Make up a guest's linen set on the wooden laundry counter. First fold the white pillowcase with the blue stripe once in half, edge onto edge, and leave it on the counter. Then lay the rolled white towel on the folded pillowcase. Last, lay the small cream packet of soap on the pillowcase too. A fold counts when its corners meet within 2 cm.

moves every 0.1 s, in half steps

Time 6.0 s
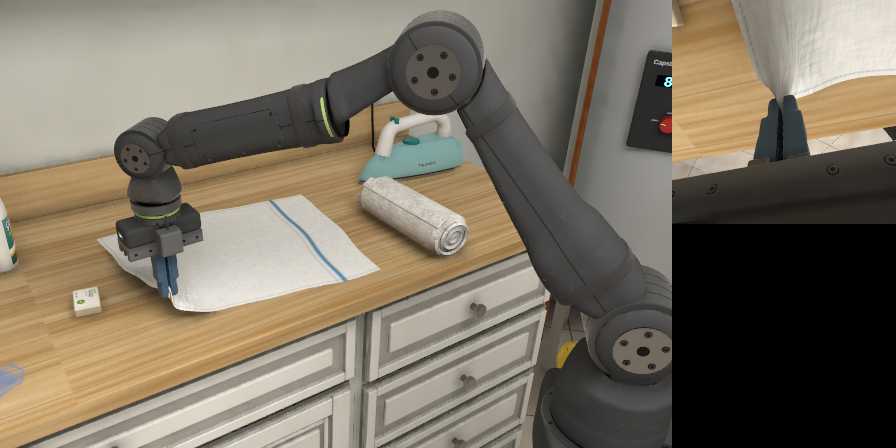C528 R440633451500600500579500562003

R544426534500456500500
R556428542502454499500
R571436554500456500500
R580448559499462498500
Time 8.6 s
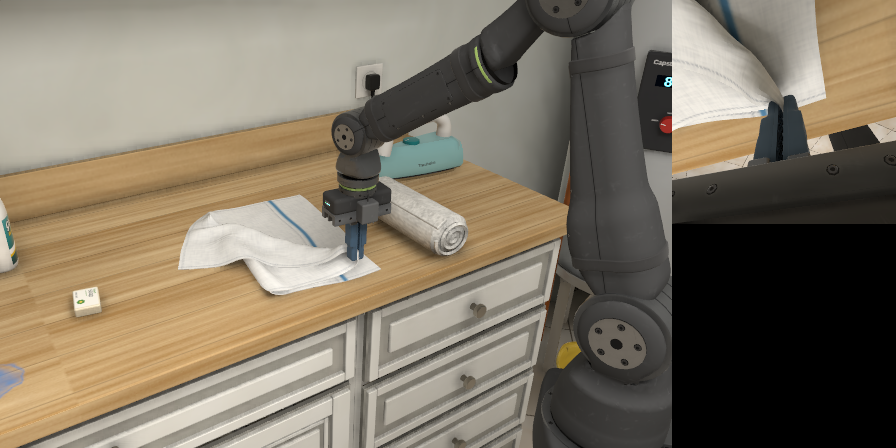C528 R512643491500600500588500548003

R515518496
R513516497500500500540
R507512499500500500540
R503504500500500500540
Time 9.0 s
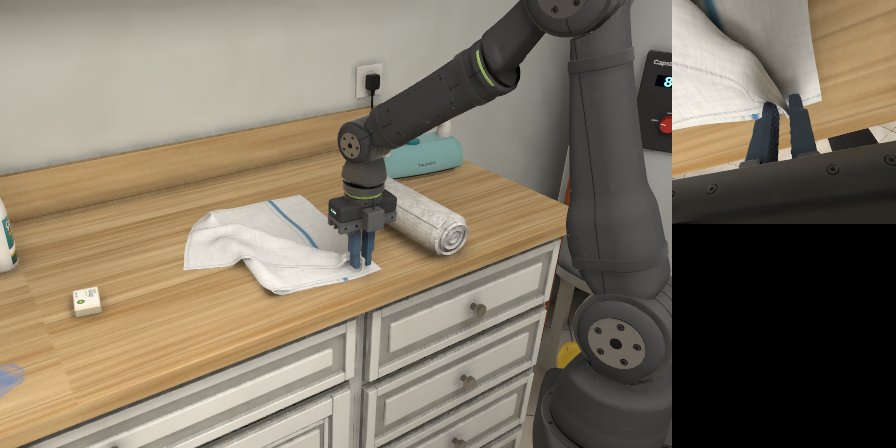C528 R514646490500600500588500548024

R500500500500500500540
R500500500500500500526
hold
hold
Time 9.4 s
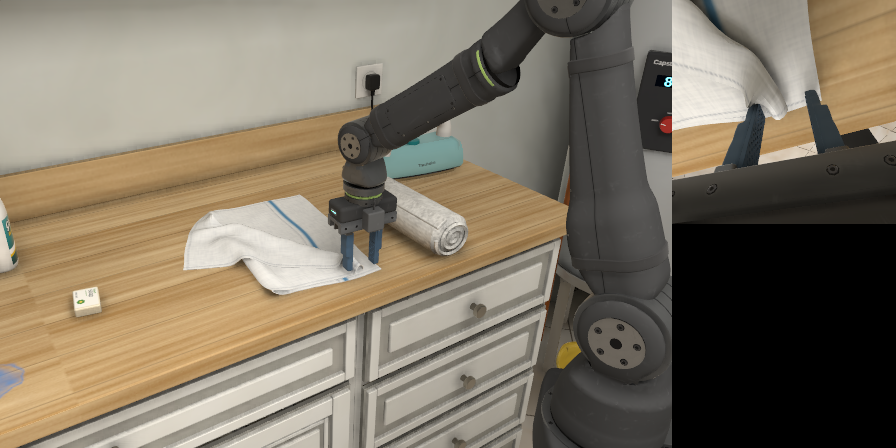C528 R514646491500600500588500548051

hold
hold
hold
R500494500
R500472500
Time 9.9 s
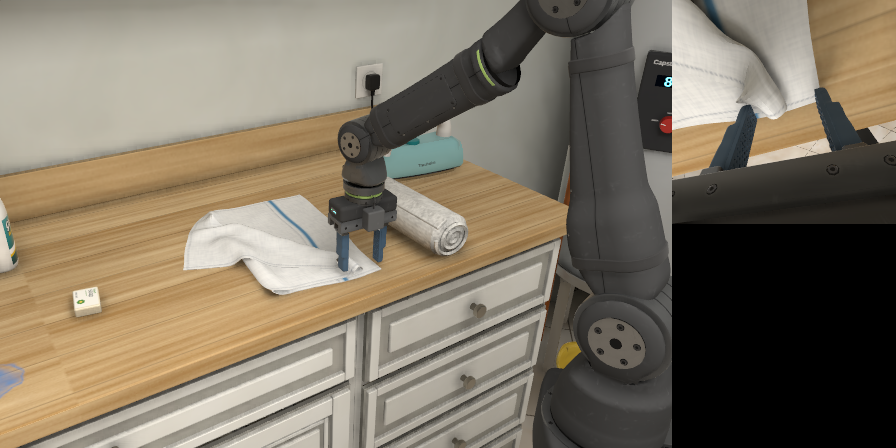C528 R514645490500600500588500548060

R497448500
R480438500500504500500
R458442502500508500500
R431456503499512498500
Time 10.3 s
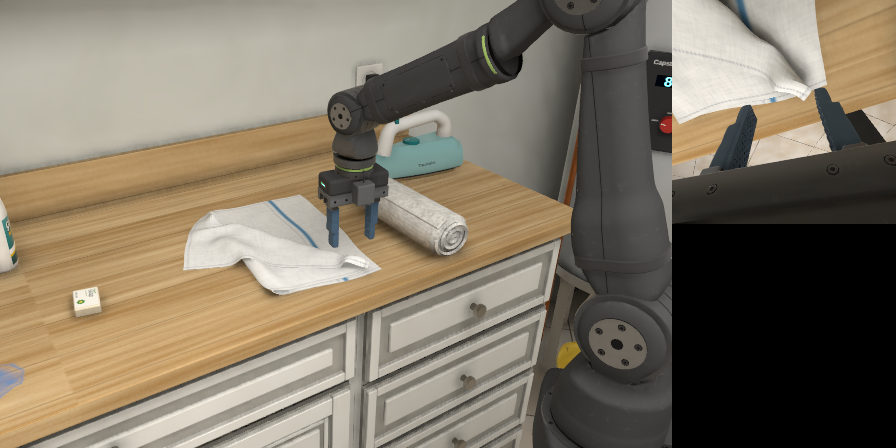C528 R510634491500600500589500546060

R410472502499516498500
R391484504500520500500
R381488505501520502500
R373494504500520500500
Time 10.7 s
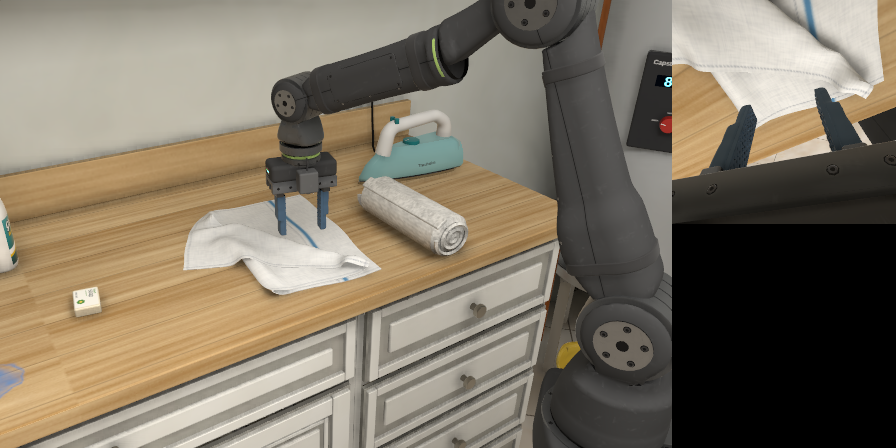C528 R485628491500600500595500532060

R368500504500520500500
R368508504498518501500
R371512505500516503497
R377518505501514502500
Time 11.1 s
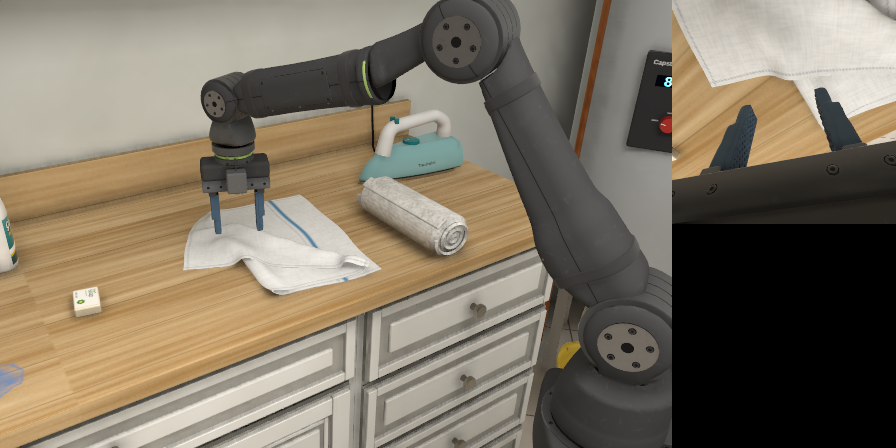C528 R457630492500600500598500519059

R381524505501512502496
R398526504501510502500
R423524502500508503500
R458514502
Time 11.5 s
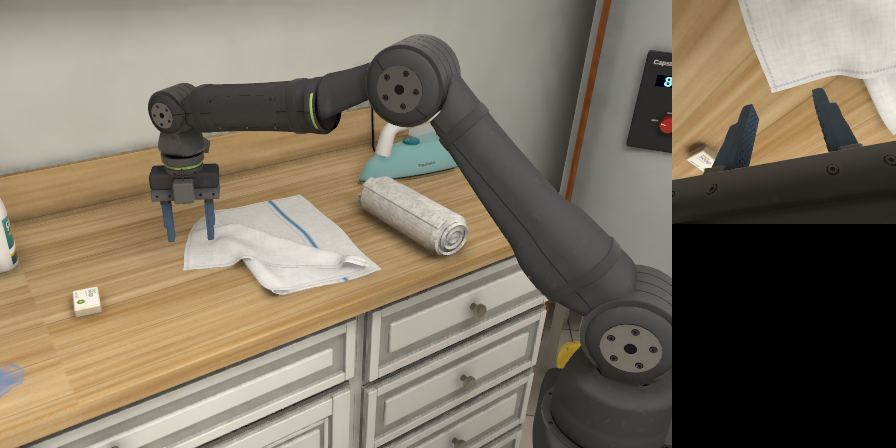C528 R438635493500600500599500512056

hold
R498498501
R500500500500500500500
R500500500
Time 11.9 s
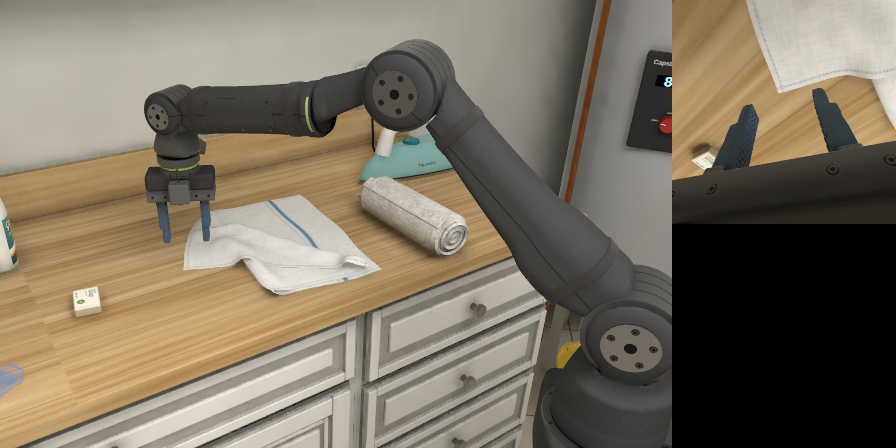C528 R437635493500600500599500512056

R500504500
R504518502500496497500
R508534501501492494500
R508548501501492494500
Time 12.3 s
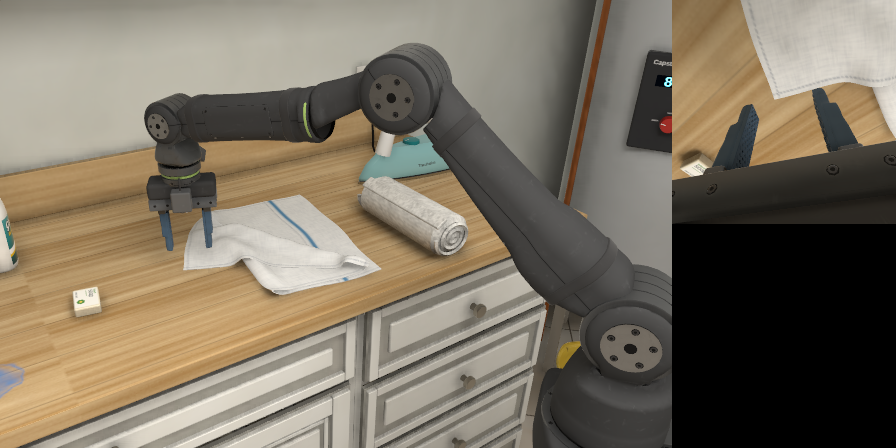C528 R438640493502600500599498516056

R507550502
R504548502502498499500
R503540500502498499485
R506524501
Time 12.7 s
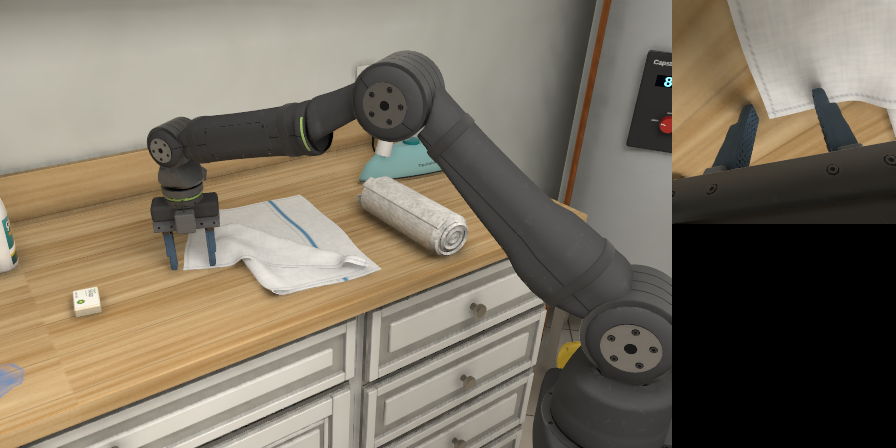C528 R439649493503600501598496517056

R512508503500500500471
R521508504
R521506504499500498490
R520506502499500498490
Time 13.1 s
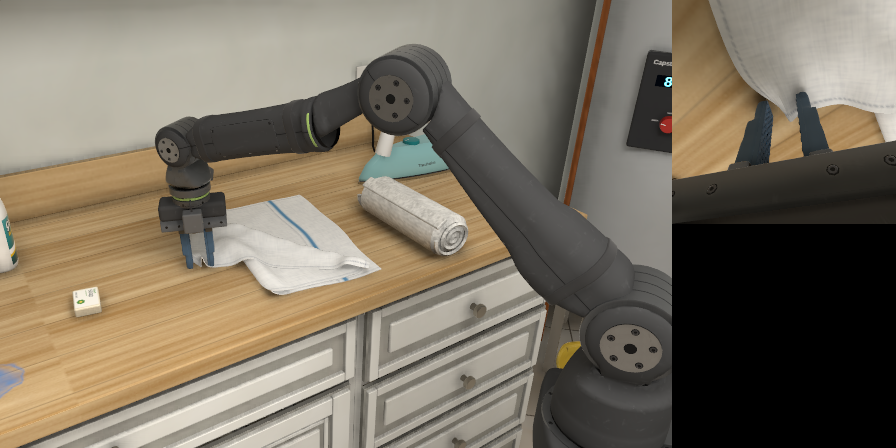C528 R442649494503600501598497517026

R518506504500500500490
R517506502500500500492
R517506502500500500492
hold
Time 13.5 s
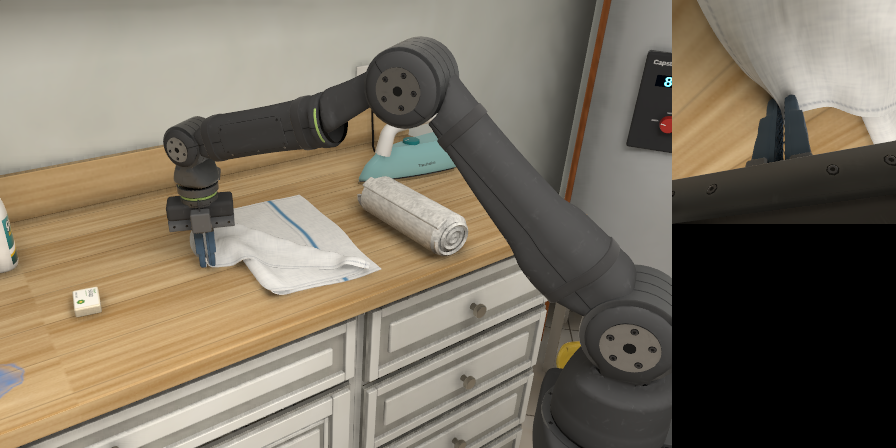C528 R445649494503600501598497518005

R506506501499502498495
hold
hold
hold
R505484506498494504500
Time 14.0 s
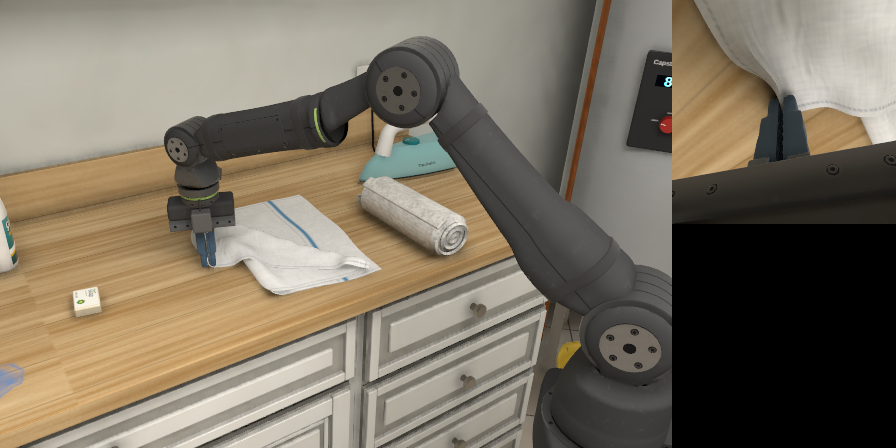C528 R446649494503600501598497517003

R510460513498488507500
R515442519499484506500
R517440522498478501500
R524438530500470500500
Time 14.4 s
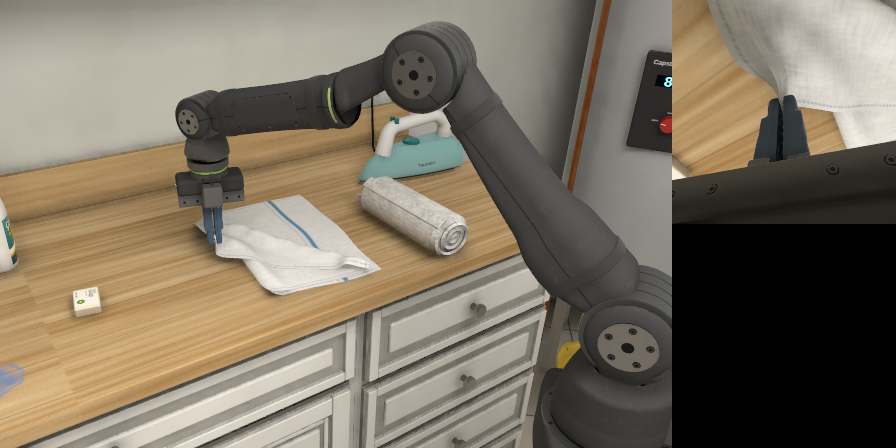C528 R448639498500600500596500528003

R531440539500462500500
R542444551500450500500
R550454563500440500500
R553464568500434500500
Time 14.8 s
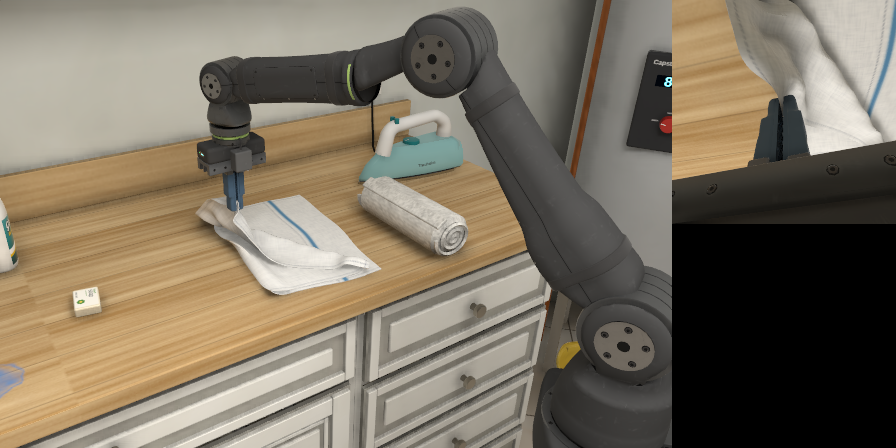C528 R458626510500600500576500564003

R553474570500430500500
R554482572500428500500
R554488575502428499500
R549500576502428499500
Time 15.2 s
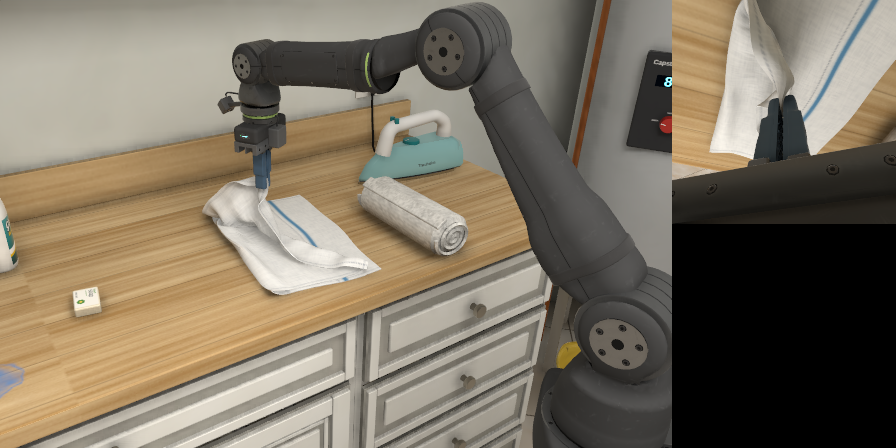C528 R469623525500600500535500594003

R545512574500428500500
R544522578500428500500
R541530577500430500500
R538540577502432499500
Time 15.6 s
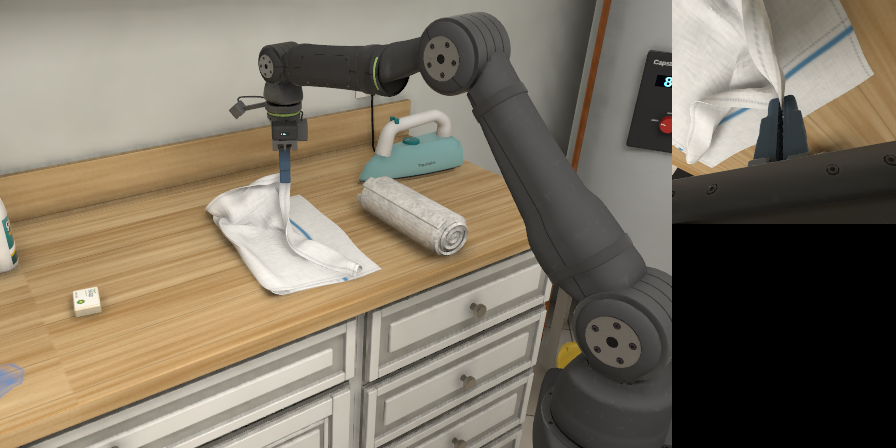C528 R478628542500600499484501599003

R533548571502436499500
R528552562500450500500
R522552551500464500500
R517546540501482502500
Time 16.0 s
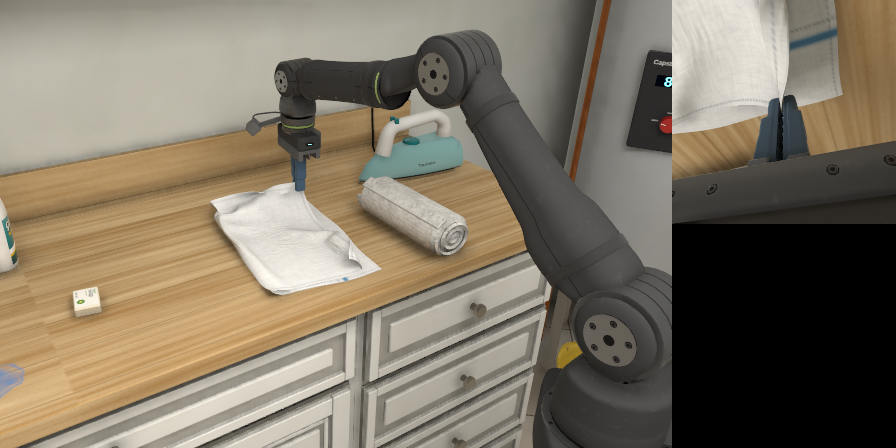C528 R484638554500600500453501588003

R513542533
R509522518
R502508506
hold
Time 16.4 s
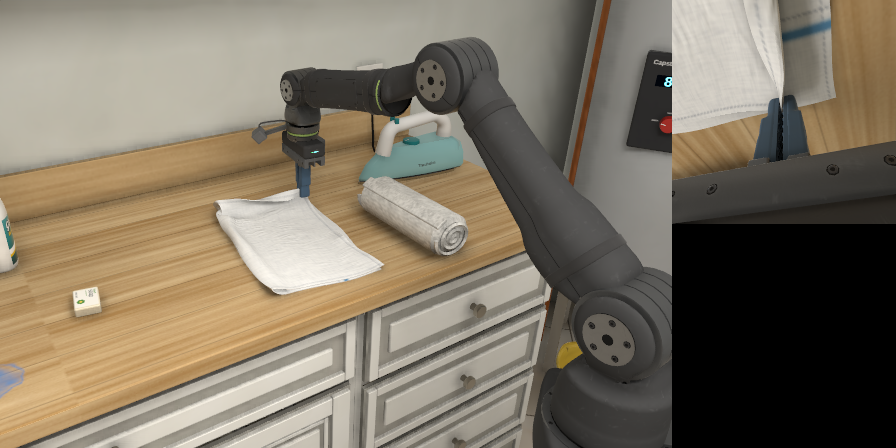C528 R485643557500600500452500588003

hold
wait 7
R503512510
R504520518500500500540
R504518515500500500540
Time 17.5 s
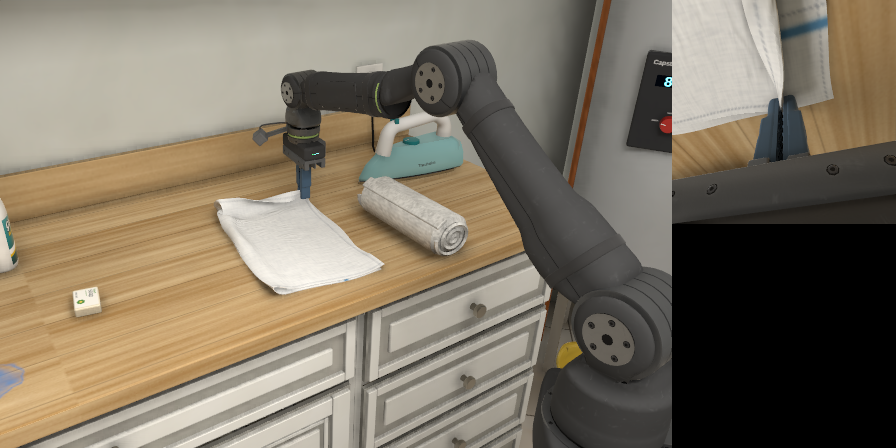C528 R486645559500600500452500588003

R501506504500498500540
R501500502500498500540
R500500500500500500540
R500498500500500500540
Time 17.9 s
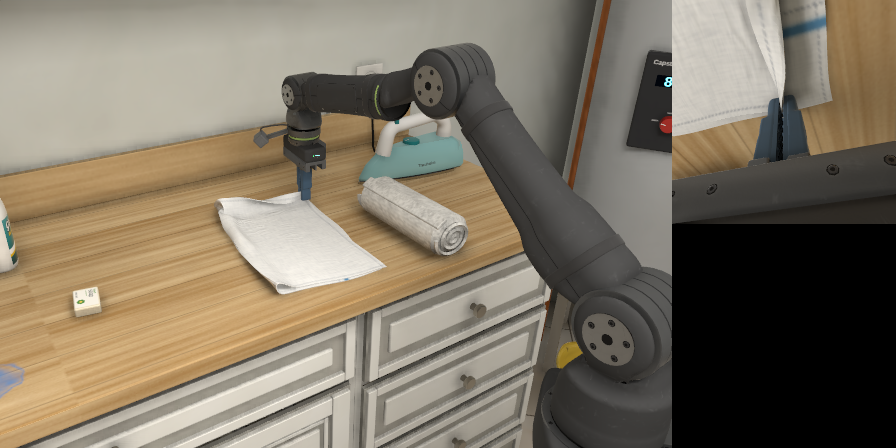C528 R486646560500600500452500588008

R500500500500500500540
R500500500500500500530
hold
hold
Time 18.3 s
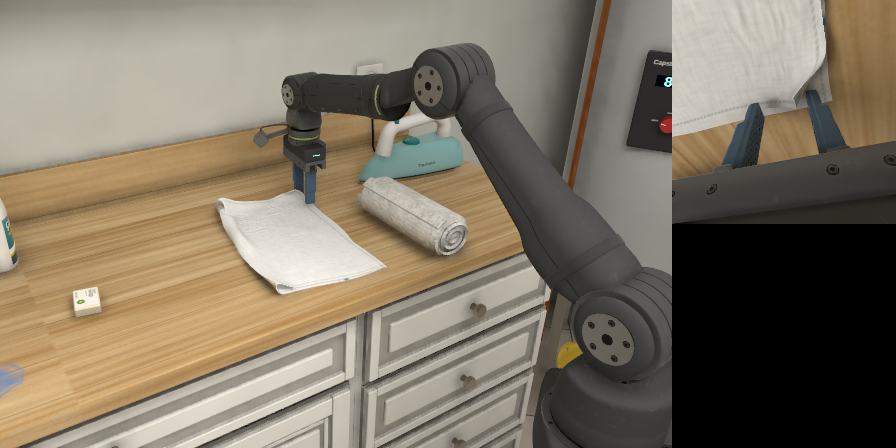C528 R486645560500600500452500588044

hold
hold
R500500503500500500496
R491498517
R480498536500500500488
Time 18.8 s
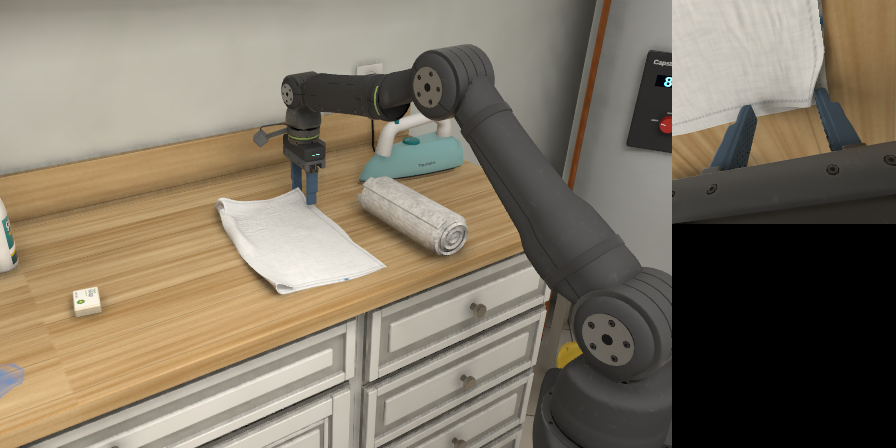C528 R485645561500600500452500588060

R474502548
R472504552
R475510545
R479514535
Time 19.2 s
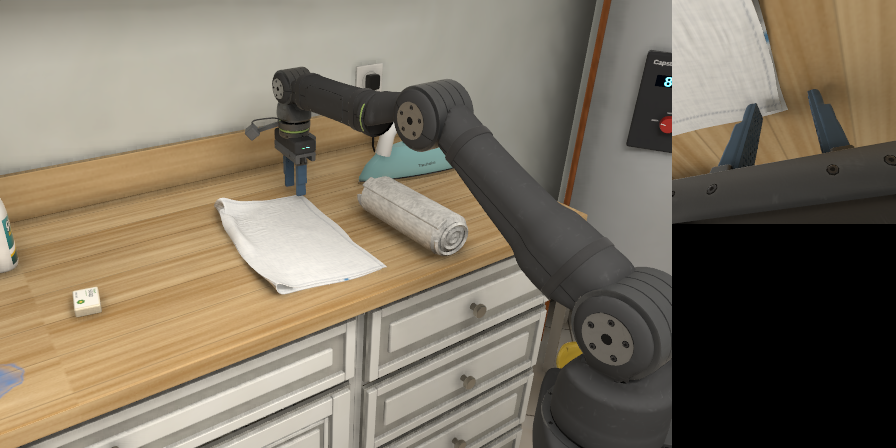C528 R480646571500600499452500588048

R488514520
R495514509
hold
hold
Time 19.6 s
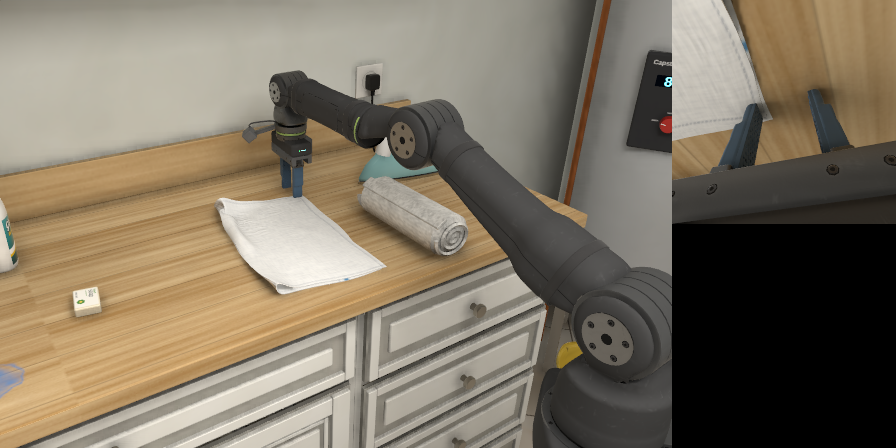C528 R478648574500600500452500588048

hold
R502476499
R502450496500500500503
R509434488500504500500
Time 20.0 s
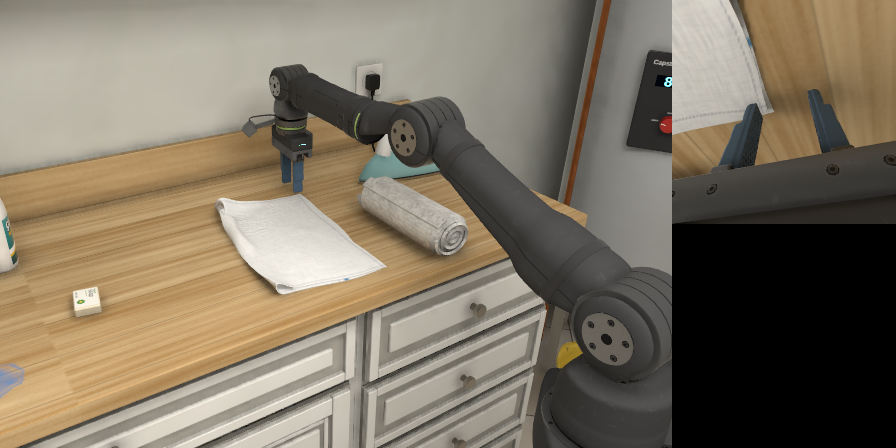C528 R478643573500600500452500588048

R516436482500510500517
R535436473500522500500
R550446463500536500518
R565452456500550500500
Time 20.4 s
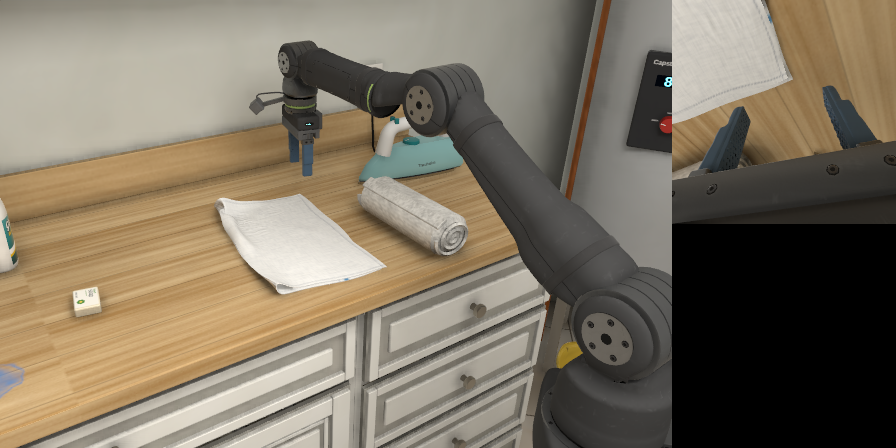C528 R485631568500600500466500594083

R574460452500560500515
R582468448500564500500
R585476443499566498506
R590488439499566498500
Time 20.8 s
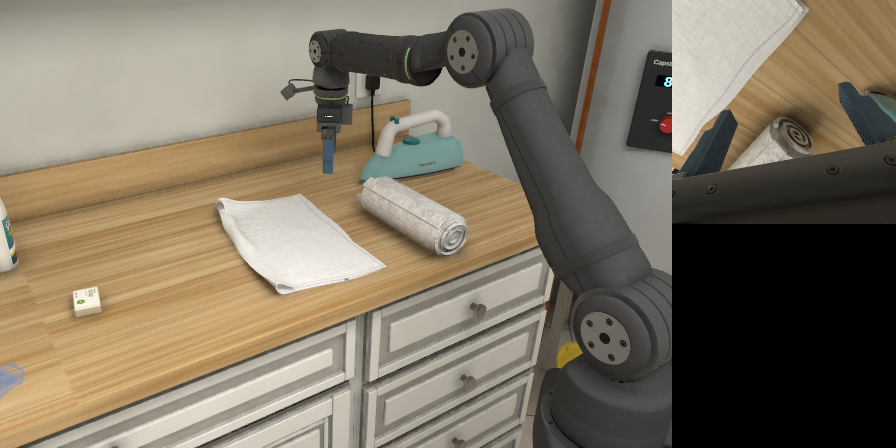C528 R499624559499600501505500600103

R596494434499568498504
R599498432499566498500
R602502429499564498500
R602502429500562500500
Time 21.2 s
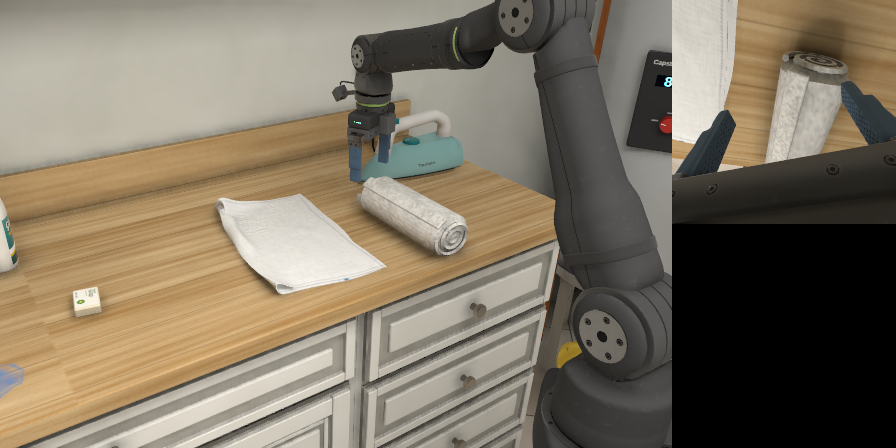C528 R523623543500600500556500583108

R594504431500556500500
R581504441499546498500
R559504459499534498500
R533502477499518498500
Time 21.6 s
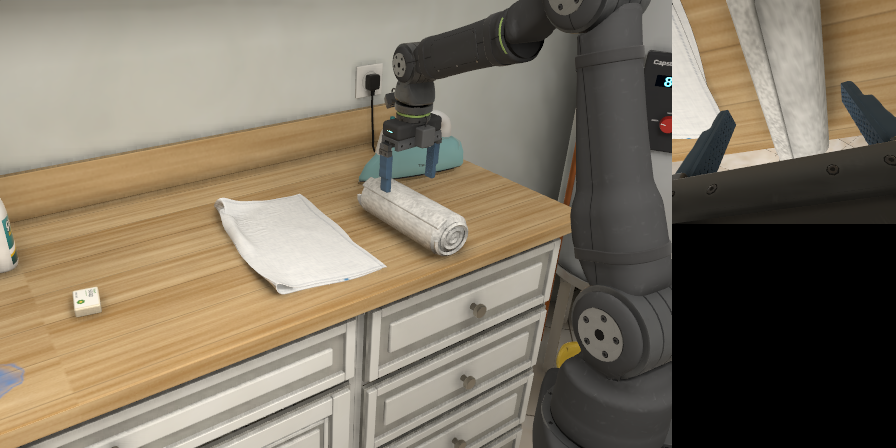C528 R538624532500600501579500561108

hold
R500502500
R500500500500500500500
hold
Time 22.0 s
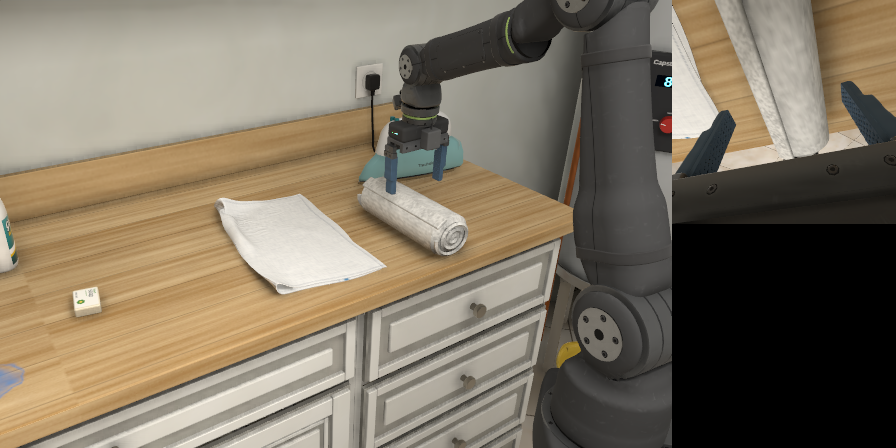C528 R541624530500600500583500556108

R500504500
R501524502
R503550500
R502570499
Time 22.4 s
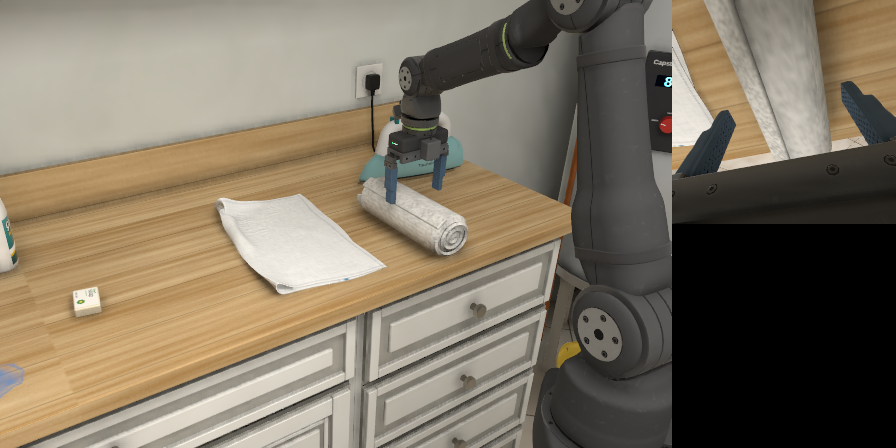C528 R541629530500600500583500556108

R500574500
R500570500
R500560500
R500536500
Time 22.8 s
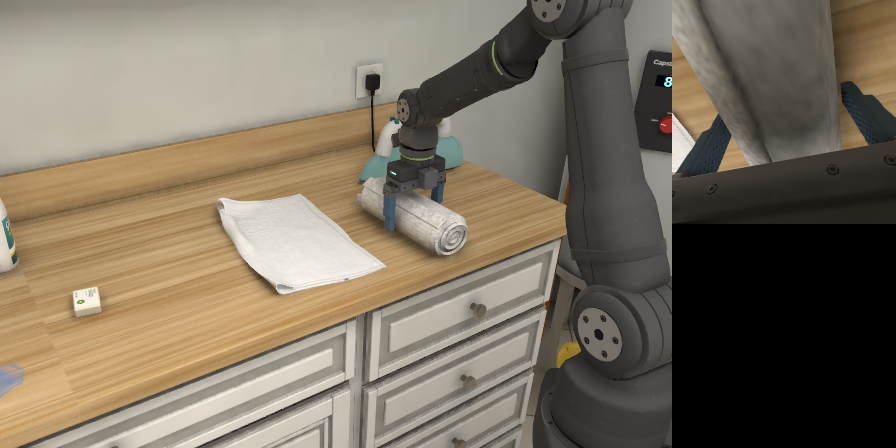C528 R541645530500600500583500556108

R500512500
hold
hold
R500500500500498500460
R500500500500498500460
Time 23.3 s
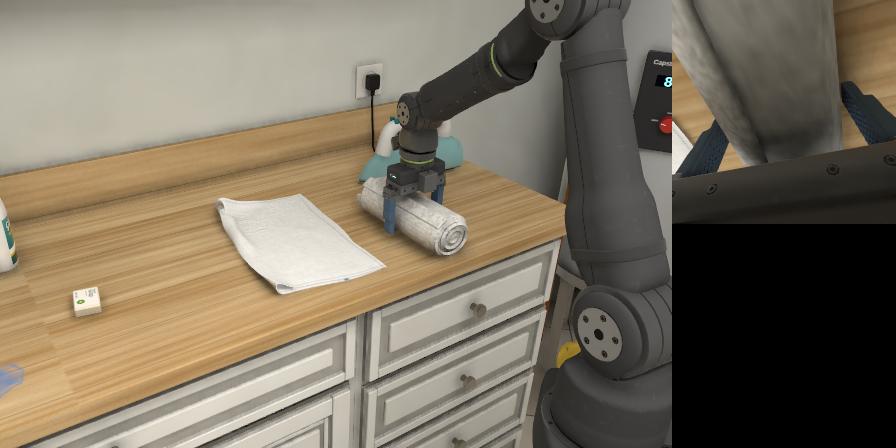C528 R541645530500600500583500556108

R500500500500500500460
R500500500500500500460
R500500500500500500467
hold
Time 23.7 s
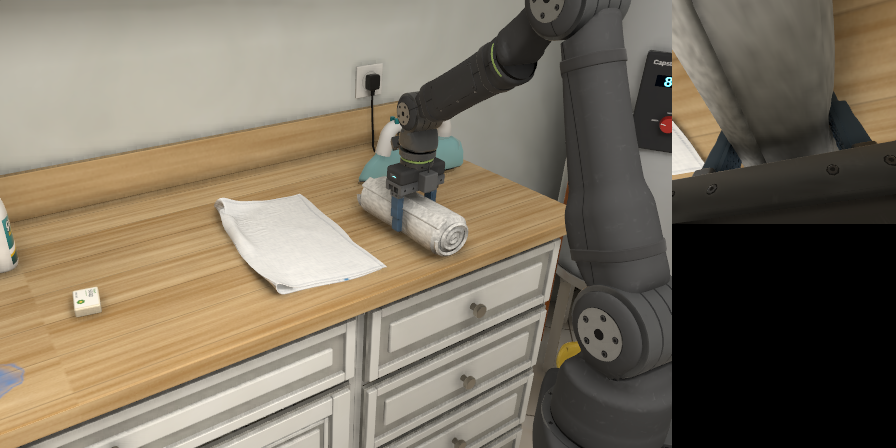C528 R541645530500600500582500557070

hold
hold
R499496498
R494476499498500501494
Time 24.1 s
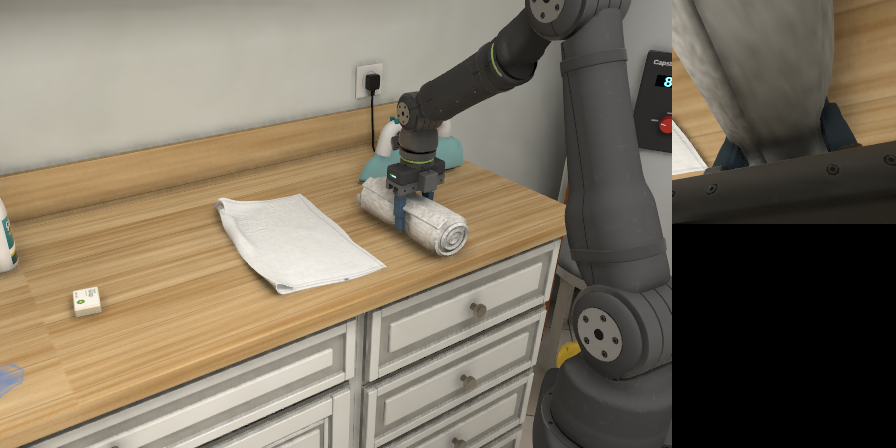C528 R541645530500600500582500557056

R489454499
R473440498500502500500
R455442495
R429450495500506500500
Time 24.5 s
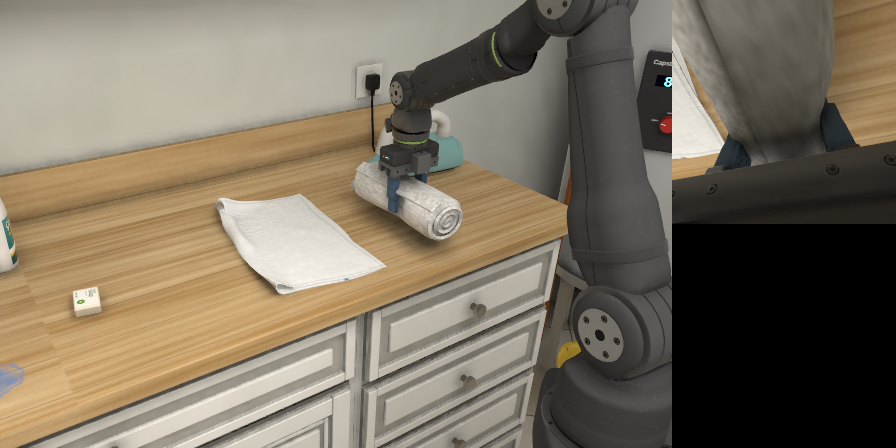C528 R536634529500600500583500556054

R411464491500508500507
R397484489500510500500
R392500489500512500500
R390508490500512500500
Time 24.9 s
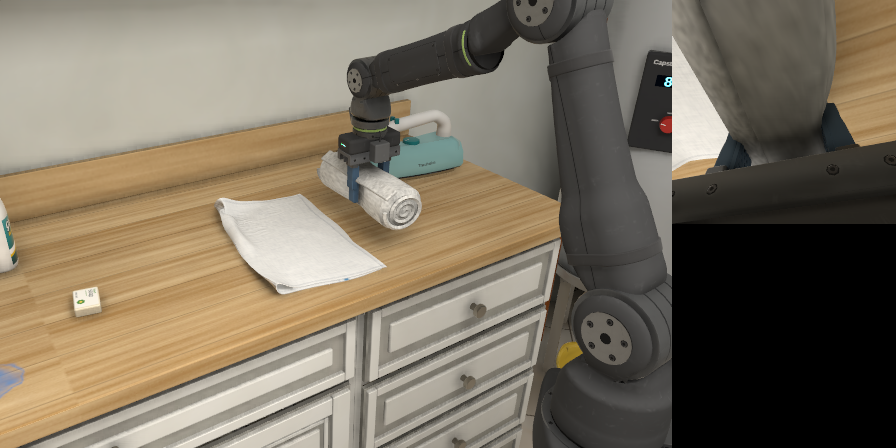C528 R518630527501600500586499551053

R397512489500508503500
R406522490500506503500
R417532492
R438542493
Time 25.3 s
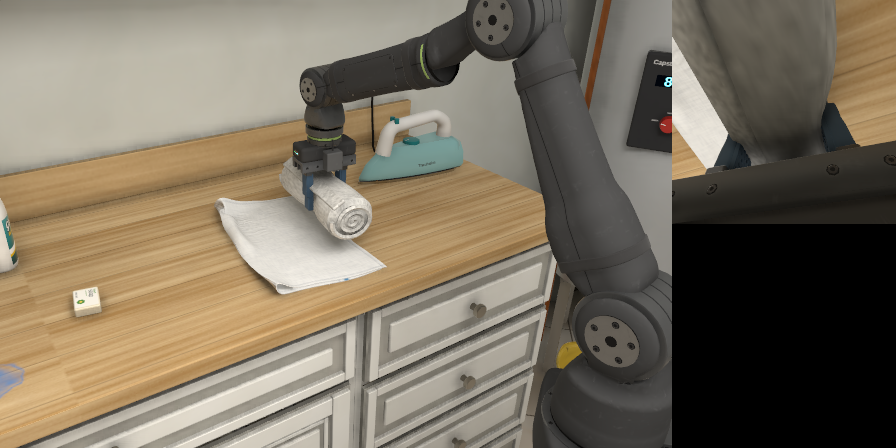C528 R497633525500600500589500546054

R463548496
R484546500
R496538501500500500540
R500522500500500500540
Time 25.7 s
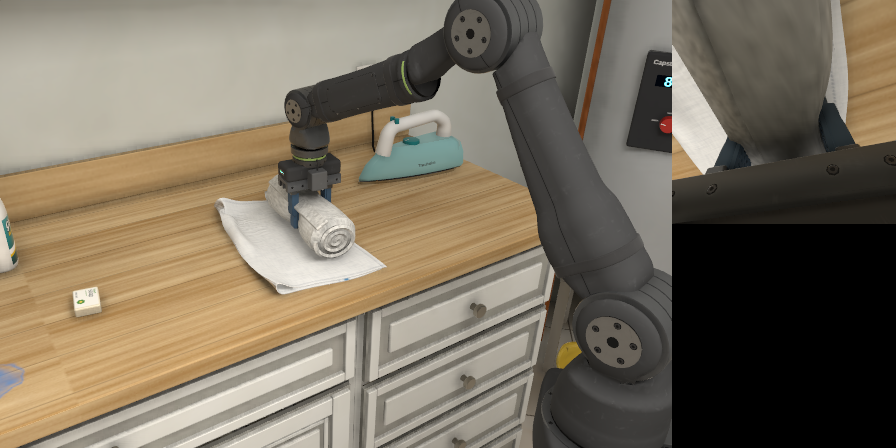C528 R490643525500600500589500546054

R500508500500500500540
R502500499500500500540
R500500500500500500540
R500500500500500500521
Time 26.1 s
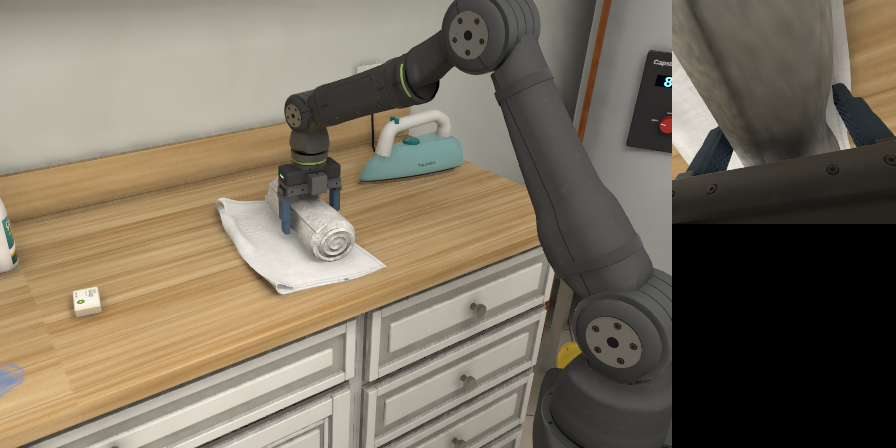C528 R490645524500600500589500546092

hold
hold
hold
hold
R500470500
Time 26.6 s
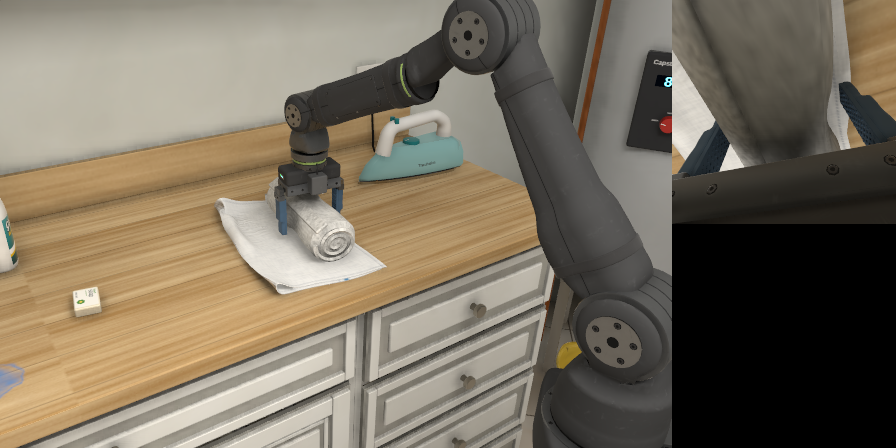C528 R490645524500600500589500546104

R500440500
R500418500
R495418497500500500496
R474428480
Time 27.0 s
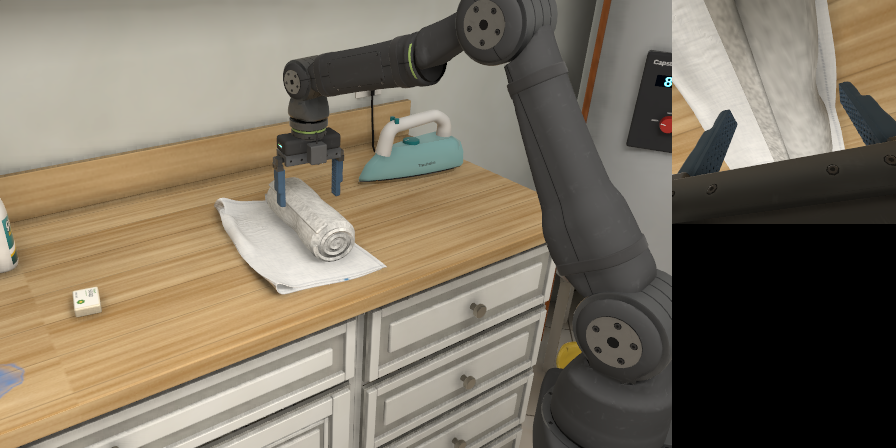C528 R489627524500600500589500546104

R446450461500500500491
R425472444500502500500
R414484436500502500491
R404492430500502500500
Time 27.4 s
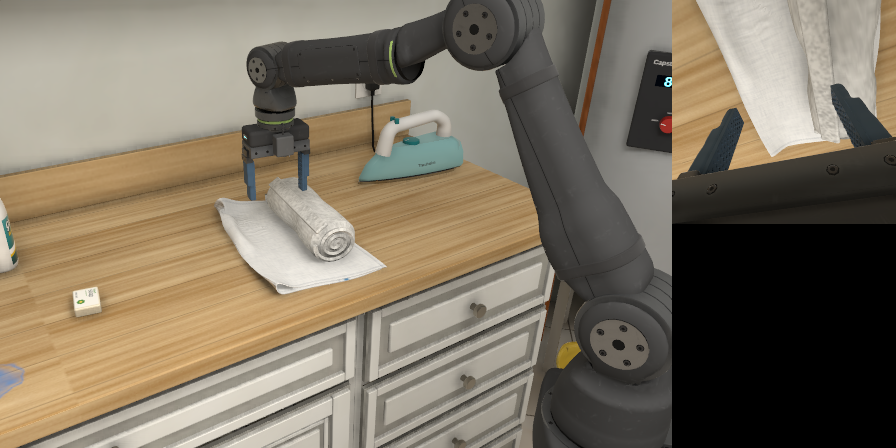C528 R473622512500600500589500545090

R399494427500502500488
R396500424500502500500
R395506425501502502488
R394512423
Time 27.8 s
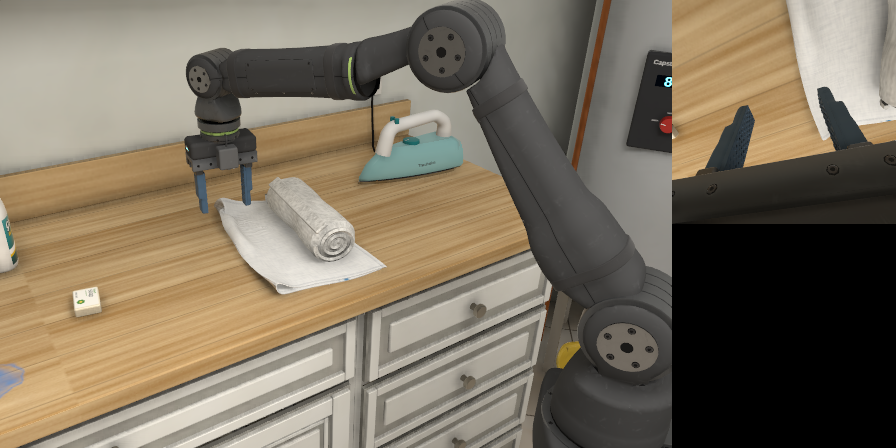C528 R451622496500600501590499543066

R394514423501502502496
R398516425501502502500
R395518422502502503500
R396522424502502503500
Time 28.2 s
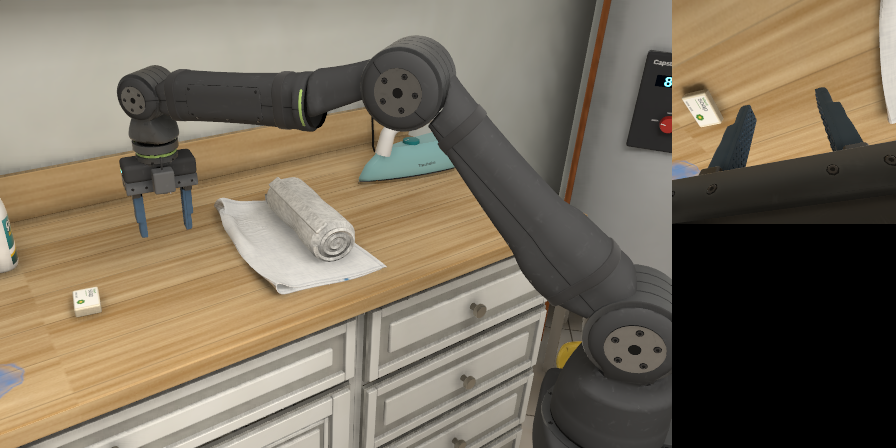C528 R432625481500600502591499542062

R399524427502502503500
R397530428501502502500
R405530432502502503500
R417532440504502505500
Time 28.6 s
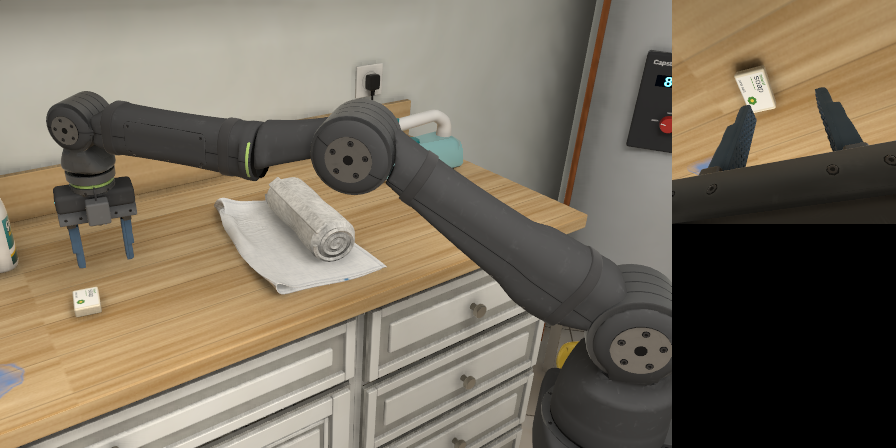C528 R409631464498600504591500541062

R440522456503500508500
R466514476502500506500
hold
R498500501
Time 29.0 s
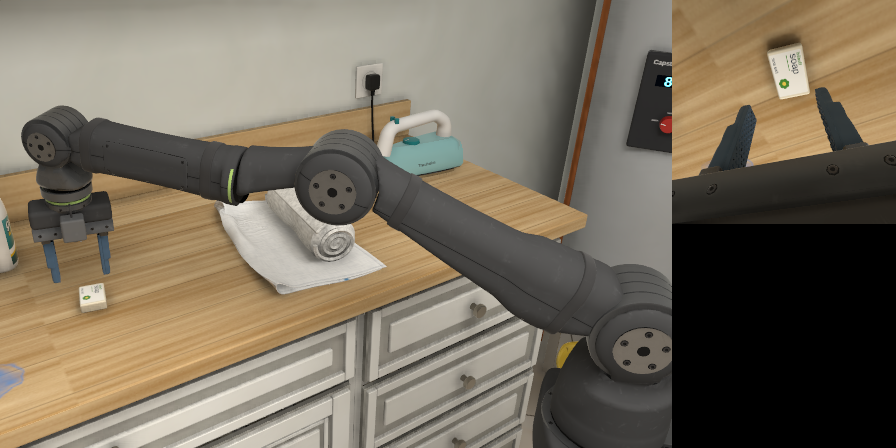C528 R403634460495600506592502540062

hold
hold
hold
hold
